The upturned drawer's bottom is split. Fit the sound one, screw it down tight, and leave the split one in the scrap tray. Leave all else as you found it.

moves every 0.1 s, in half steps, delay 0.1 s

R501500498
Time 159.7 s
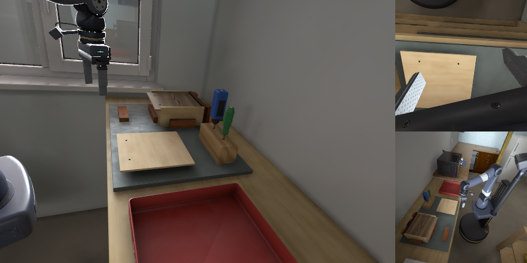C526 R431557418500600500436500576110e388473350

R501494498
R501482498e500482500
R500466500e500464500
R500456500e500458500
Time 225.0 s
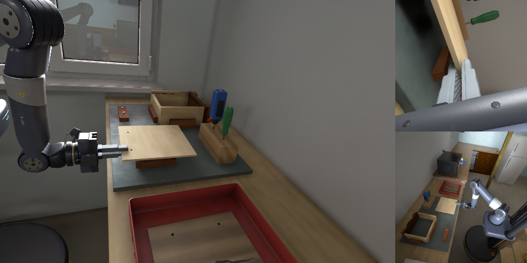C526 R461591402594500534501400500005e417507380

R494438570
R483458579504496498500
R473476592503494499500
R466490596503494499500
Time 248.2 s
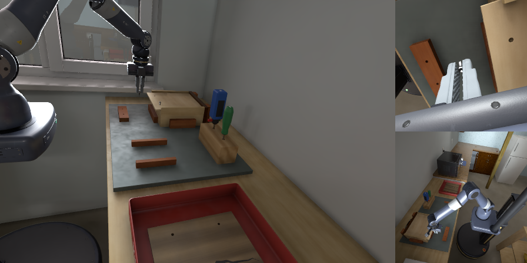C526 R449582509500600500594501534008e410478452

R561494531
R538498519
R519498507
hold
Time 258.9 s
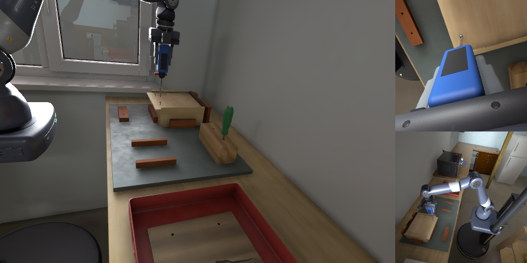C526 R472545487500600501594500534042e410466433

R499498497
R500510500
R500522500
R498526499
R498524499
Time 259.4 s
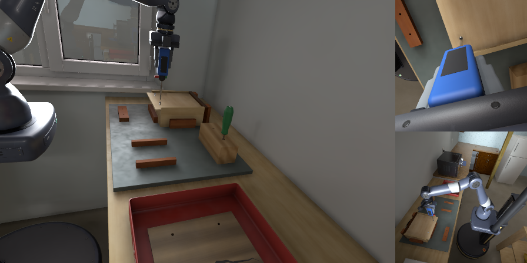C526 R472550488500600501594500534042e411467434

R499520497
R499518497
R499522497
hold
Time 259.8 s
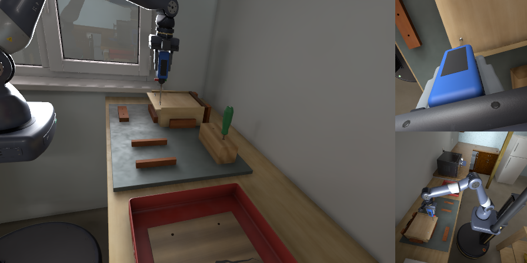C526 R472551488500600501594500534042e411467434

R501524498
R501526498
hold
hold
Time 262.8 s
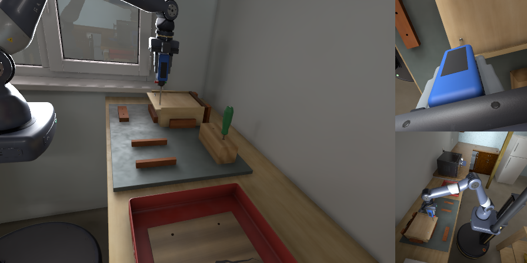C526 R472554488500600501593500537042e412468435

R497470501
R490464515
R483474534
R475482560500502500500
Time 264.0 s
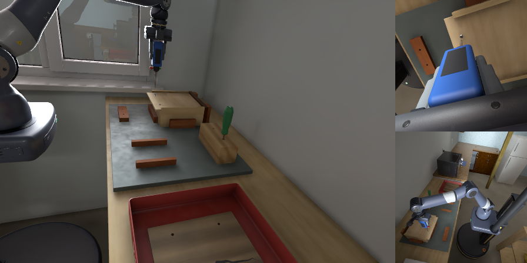C526 R462546516500600501594500534042e410475449

hold
R498498496
R499508497
R500520500
R500526500
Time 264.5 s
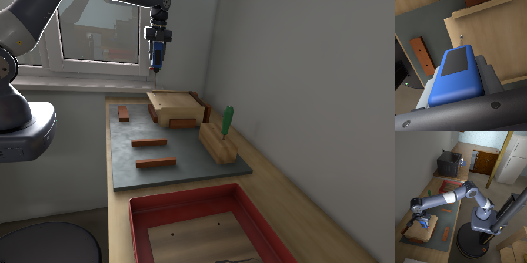C526 R462548516500600500594500534042e410476449

R498522499
R499520497
R498518496
R499524497
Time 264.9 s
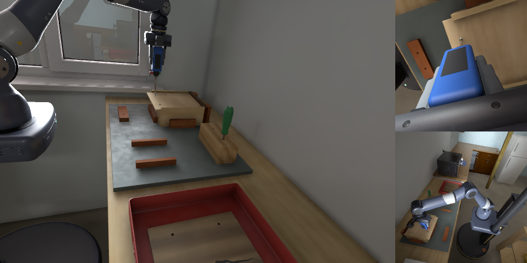C526 R462551516500600501594500534042e411476450

R499526497
hold
R499528497
hold
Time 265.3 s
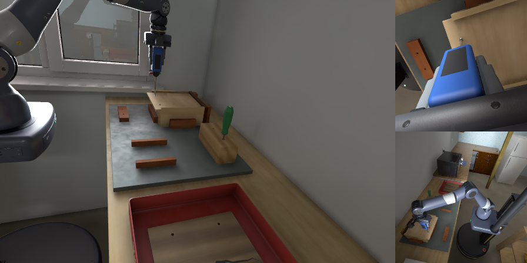C526 R462552516500600501594499534042e411476450

hold
R501528498
hold
hold
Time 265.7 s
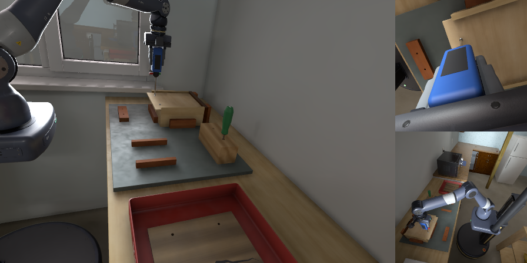C526 R462552516500600501594500534042e411477450

R499526497
R499526497
R499526497
R501526498
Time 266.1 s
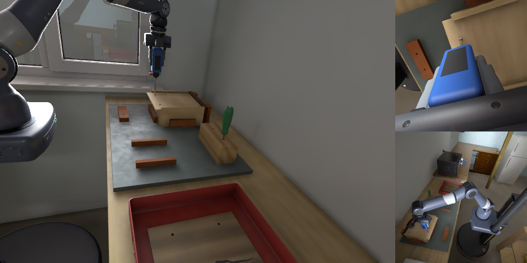C526 R462553516500600501594499534042e411477450

R501526498
R499526497
R499526497
R499526497
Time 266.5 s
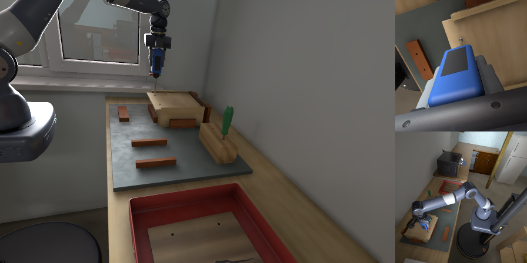C526 R462553516500600501594499534042e411477450

hold
hold
R499524497
R499524497
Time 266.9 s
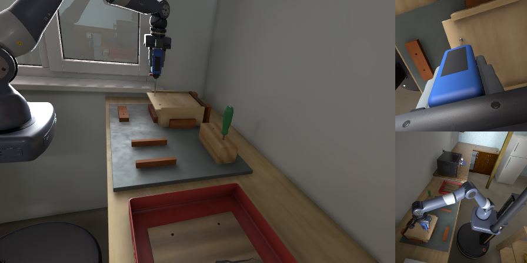C526 R462554516500600501593499536042e411477450

hold
R501526498
hold
hold
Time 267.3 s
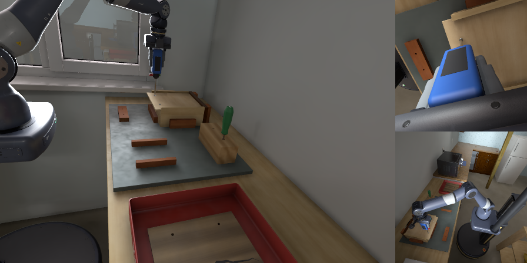C526 R462554516500600501593500536042e411477450

hold
R499524497
R499524497500506500500
hold
hold
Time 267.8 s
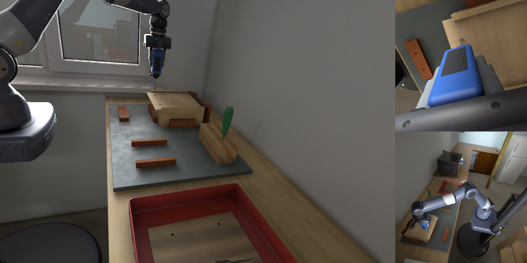C526 R462554516500600501593499536042e411477450

hold
R499520497500502500500
R499512497500500500500
R499502497499498502500
R500488496
R503474492
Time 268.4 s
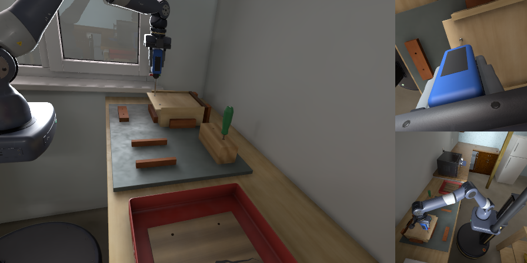C526 R462554516500600501593500537042e411477450

R513464482501500498500
R526472469
R544480452500502500500
R557484439
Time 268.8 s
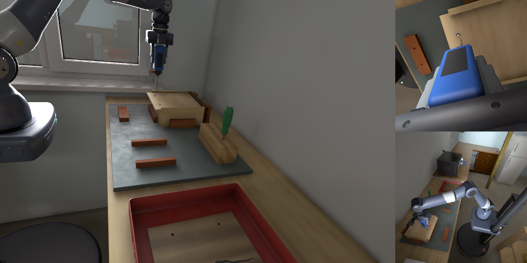C526 R466549511500600501593500537042e412475447

R567486431501504498500
R569490427
R570494426499502497500
R570496426500502496500
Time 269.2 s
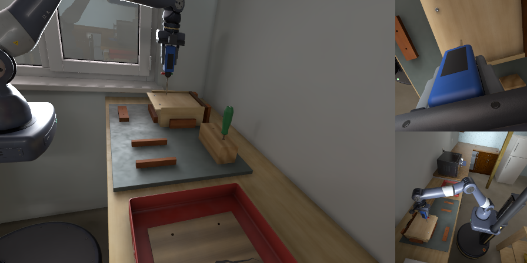C526 R481546496501600501594499535042e418475440

R570500426
R570502426
R573506425501500498500
R573504425
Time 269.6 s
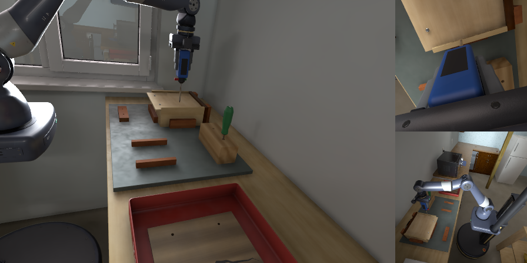C526 R497547480502600502594497534042e426477433

R571506424499500497500
R570506426500500496500
R572506427
R572506427
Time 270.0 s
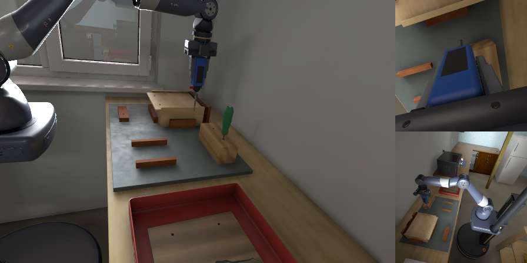C526 R513549464504600502594495534042e435483427

R566506433501500498500
R557504439
R541502453
R525500471
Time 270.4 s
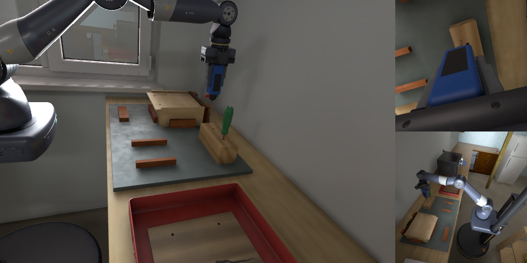C526 R527551450505600503594495534042e444492422

R510498487499500497500
hold
hold
R498496499
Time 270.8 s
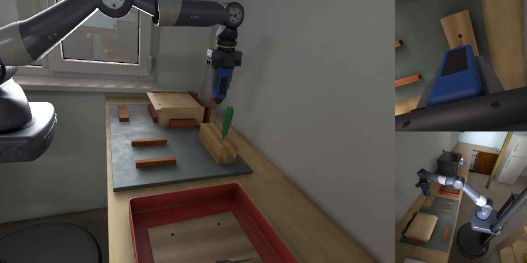C526 R529551447506600502594494534042e445493421

hold
R497502501
R498506503
R498514503501500503500
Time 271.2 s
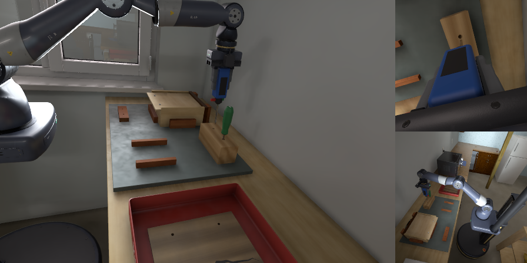C526 R529552448506600502594494534042e445493422

R499522502
R502530501498500503500
R502536501498500503500
R503540502500500504500
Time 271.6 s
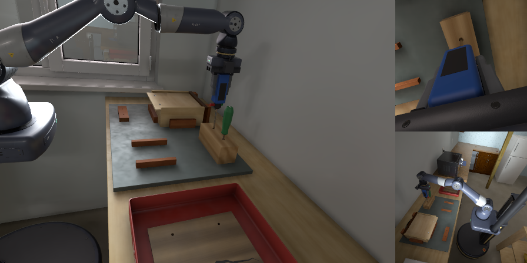C526 R530559449503600502594497534042e447498423

R503540499500500504500
R503542499
R501540498499500502500
R500532500
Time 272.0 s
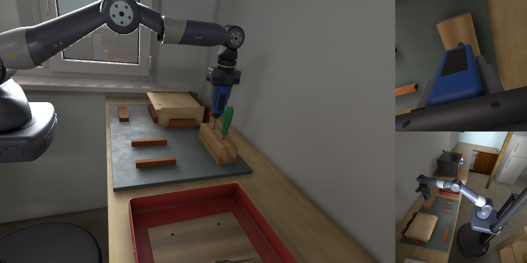C526 R531569449500600501594500534042e450503423

R500520500
hold
R498500499
hold
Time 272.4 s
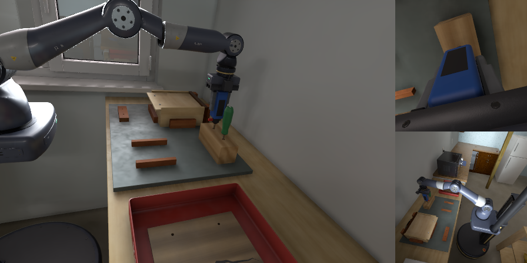C526 R531572449500600501594500534042e451504424

hold
R498498499500500500510
R498498499500500500508
hold
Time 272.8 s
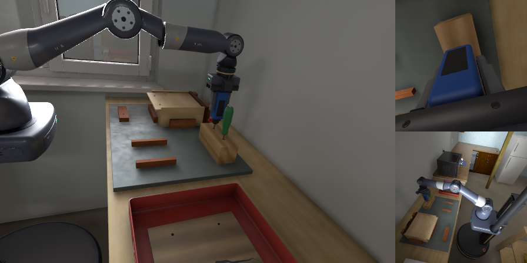C526 R531572449500600501594500534050e451505424

hold
R497500498500500500530
R497500501495500497500
R497500505485502493500
R492502514472502487500
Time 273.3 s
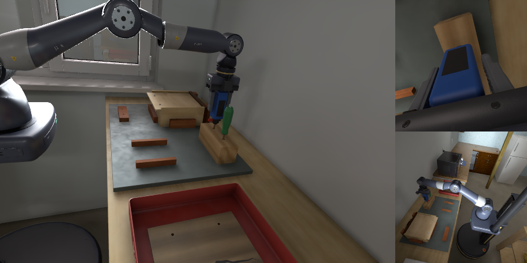C526 R531573449501600497594500534065e450504426

R491504518463500484500
R490504520458500481500
R491506518456502480500
R493510512454502479500
